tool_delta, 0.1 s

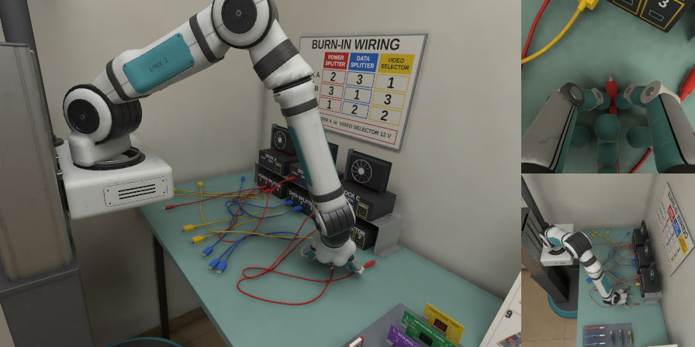R 223 498 667, 23 82 53, 27 47 -84, 22, tips 0 -9 142, 17 2 141, 16 22 108, 12 -17 94, -26 -8 109. Base. Camera 1305, 2 36 93, 100 -6 0

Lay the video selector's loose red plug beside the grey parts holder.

R498502502499500500485t500512492i485494493m500500500r500500500l500500500 B500500500
